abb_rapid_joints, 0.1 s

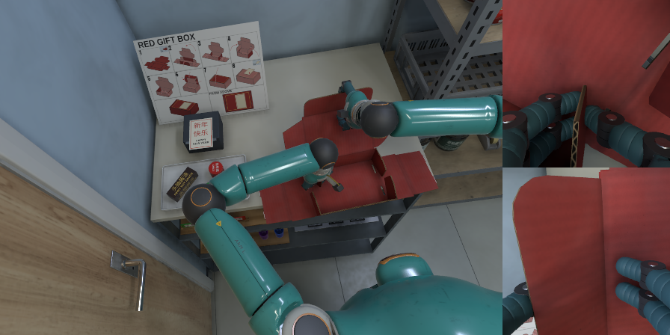R joints 115 36 -77 94 57 -80 -96, 597 40 209, 74 6 -67, -67 -4 -74, 48, tips 0 -32 146, 12 33 147, -12 32 146. L joints 93 57 -76 112 80 -81 19, 468 128 20, 17 -1 -99, -55 83 -10, 0, tips 0 5 143, 12 -9 146, -12 -9 146. Torso joints 462. Base. Camera 42 249 929, 48 7 -87, -8 -99 -12
T_ROB_R: MoveAbsJ [114.7,35.6,-77.2,93.7,57.5,-80.4,-96.5], vmax, fine, tool0;
T_ROB_R: g_MoveTo 47.8;
T_ROB_R: Set_thumb [0.0,-32.4,145.6];
T_ROB_R: Set_index [11.5,32.5,146.8];
T_ROB_R: Set_middle [-11.5,32.3,146.4];
T_ROB_L: MoveAbsJ [92.7,57.0,-75.7,111.6,80.5,-81.0,19.4], vmax, fine, tool0;
T_ROB_L: g_MoveTo 0.0;
T_ROB_L: Set_thumb [0.0,4.8,143.2];
T_ROB_L: Set_index [11.5,-9.1,146.1];
T_ROB_L: Set_middle [-11.5,-8.7,145.7];
Set_torso [462.1];
Set_base [0.0,0.0,0.0];

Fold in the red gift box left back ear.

T_ROB_R: MoveAbsJ [111.4,34.7,-82.6,97.0,39.9,-77.7,-87.1], vmax, fine, tool0;
T_ROB_R: g_MoveTo 38.4;
T_ROB_R: Set_thumb [0.0,-25.9,144.6];
T_ROB_R: Set_index [11.5,26.3,146.2];
T_ROB_R: Set_middle [-11.5,27.2,145.9];
T_ROB_L: MoveAbsJ [92.1,56.5,-76.4,110.6,80.2,-80.8,18.9], vmax, fine, tool0;
T_ROB_L: Set_thumb [0.0,-12.8,133.5];
T_ROB_L: Set_index [11.5,8.8,138.3];
T_ROB_L: Set_middle [-11.5,7.9,138.6];
Set_torso [461.2];
Set_base [0.0,-0.1,0.0];
